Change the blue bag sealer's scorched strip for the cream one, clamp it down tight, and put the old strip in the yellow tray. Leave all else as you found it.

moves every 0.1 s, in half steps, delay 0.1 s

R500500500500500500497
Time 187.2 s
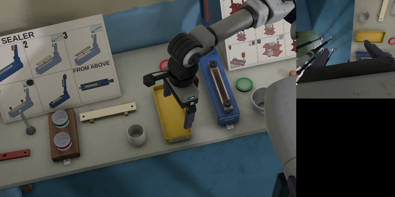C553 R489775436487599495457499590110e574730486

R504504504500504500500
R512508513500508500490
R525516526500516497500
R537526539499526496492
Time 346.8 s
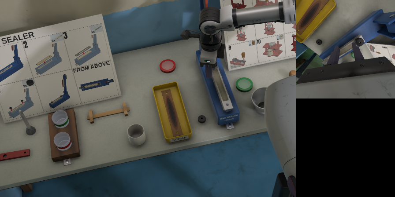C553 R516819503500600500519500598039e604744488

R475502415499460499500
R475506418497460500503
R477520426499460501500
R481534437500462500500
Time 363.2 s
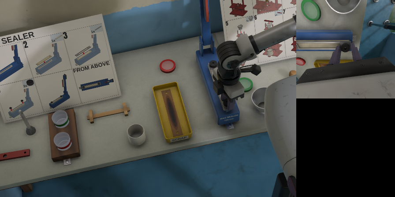C553 R528824475500600500543500410032e614736483

R500500500501388501500
R500500500501386501500
R500500500500384500500
R501500501501384499500
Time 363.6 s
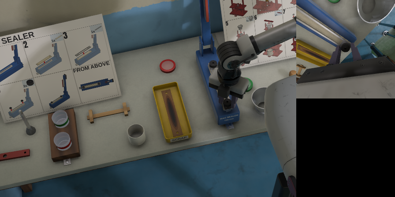C553 R528824475500600500591500460032e615738483

R501500501501384499500
R500500500500384500500
R500500500500384500500
R500500500500384500500
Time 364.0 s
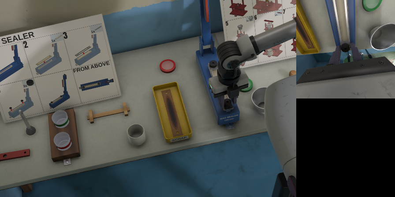C553 R528824475500600499587500550032e615740483

R500500500501384501500e506514500
R500500500501384501500
R500500500500384500500
R500500500501384499500
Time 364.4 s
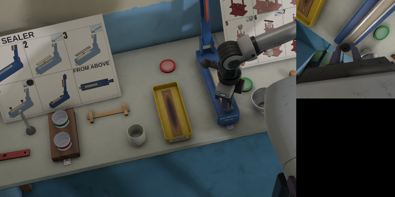C553 R528824475500600500532500595032e616742483

R500500500501384499500
R500500500500384500500
R500500500500384500500
R500500500500384500500
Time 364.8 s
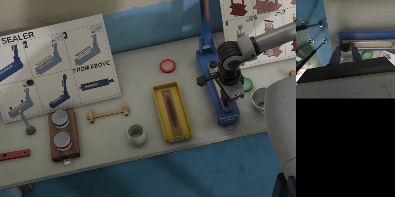C553 R528824475500600500451500587032e616744484

R500500500500384500500
R500500500500384500500
R500500500500384500500
R500500500501384499500
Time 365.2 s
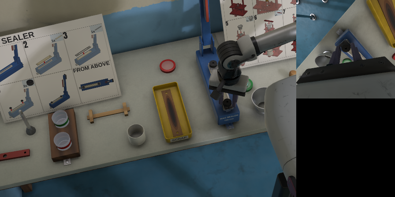C553 R528824475500600500403500522032e617745484

R500500500501384499500
R500500500500382500500
R500500500500382500500
R500500500500384500500
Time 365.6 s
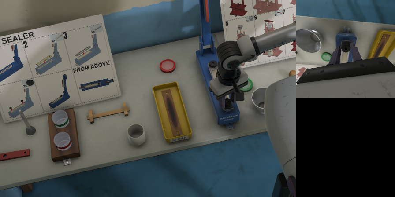C553 R528824475500600500425500434032e617746484

R500500500500384500500
R500500500500392500500
R500500500501430501500
hold
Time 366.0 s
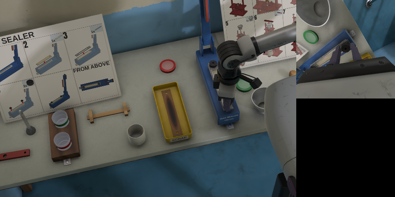C553 R528824475500600499486499401032e617747484

R500500500500496500500
R500500500500500500468
hold
hold
hold
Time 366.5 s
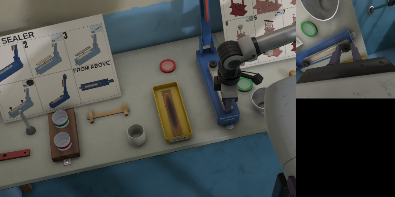C553 R528824475500600500498500400032e617747484

hold
hold
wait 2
R500500500499546499500e499502501
R500500500499594499500
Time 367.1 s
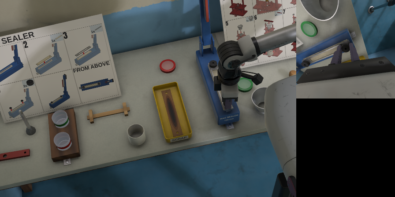C553 R528824475499600500498500400024e617747484

R500500500500616500500
R500500500500616500500
R500500500500616500500
R500500500499616501500e500504500
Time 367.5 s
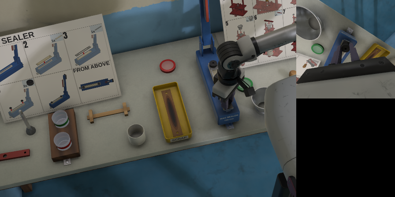C553 R528824475500600500424500435024e616746484

R500500500499616501500
R500502500499616501500
R501500501499616501500
R501500501499616501500
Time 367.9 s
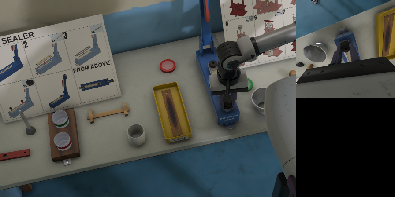C553 R528824475500600500400500501024e616746484

R501500501500616500500
R501500501500616500500
R501502501500616500500
R503502500500618500500
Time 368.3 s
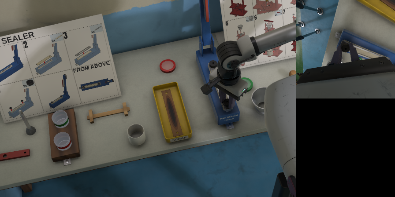C553 R528824475500600500442500581024e616744484

R503502500500618500500
R503500500500616500500
R503500500499616499500
R503502500497616500500
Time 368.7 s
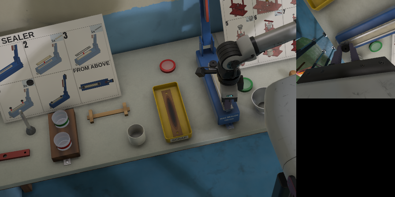C553 R528824475500600500511500599024e616743484

R501502499499616501500
R501502499499616501500
R501502499499616501500
R503500497499616501500
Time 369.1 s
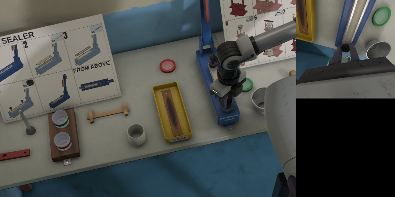C553 R528824475500600500581500559024e615741484

R501500499499616501500e501500499
R501502499499616501500
R500502497499618501500
R500502497499618501500
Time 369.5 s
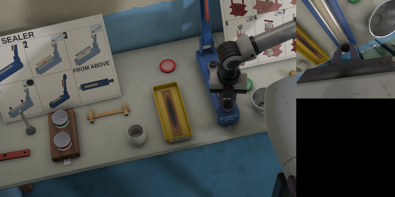C553 R528824475500600500598500480024e615740483

R500502497499616501500
R500500497499608501510
R500500497499570501508
hold
